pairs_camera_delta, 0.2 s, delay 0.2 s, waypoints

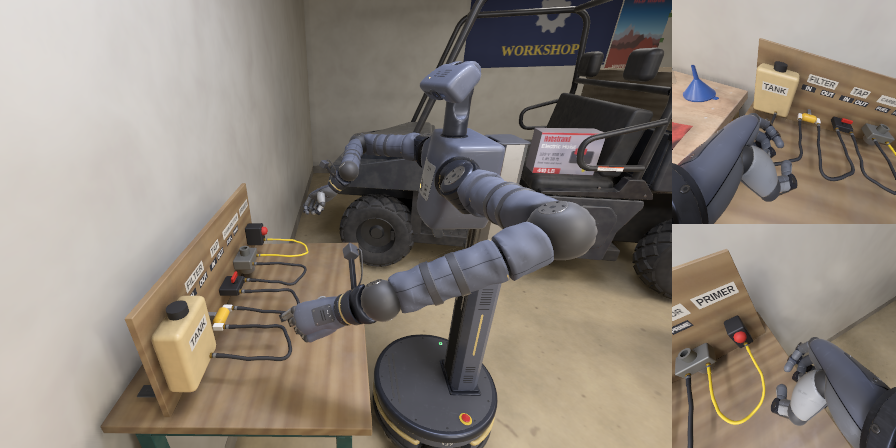R -99 -31 1223, -35 92 -17, -65 -10 75, 11, tips 17 29 107, 17 65 108, 6 43 74, -10 40 66, -22 39 59. L -75 197 724, -29 28 92, 92 -20 35, 11, tips 18 -28 107, 17 -65 108, 7 -43 74, -10 -40 66, -22 -39 59. Base. Camera 655, -2 -90 -44

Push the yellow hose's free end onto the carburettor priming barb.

R: position x=+36 y=-27 z=+27 rotation rx=-0.2 ry=-21.4 rz=+4.7 grip=+1 thumb thumb_x=+0 thumb_y=+0 thumb_z=+0 index index_x=+0 index_y=+0 index_z=-1 middle middle_x=+0 middle_y=-1 middle_z=+0 ring ring_x=+0 ring_y=+0 ring_z=-1 little little_x=+0 little_y=+0 little_z=-1 | L: position x=+0 y=+0 z=-1 rotation rx=+0.2 ry=+0.6 rz=+0.0 grip=+1 thumb thumb_x=+0 thumb_y=+1 thumb_z=+0 index index_x=+0 index_y=+0 index_z=+0 middle middle_x=+0 middle_y=+0 middle_z=+0 ring ring_x=+0 ring_y=+0 ring_z=+0 little little_x=+1 little_y=+0 little_z=-1 | base forward=+0 left=+0 turn_left=+0.0
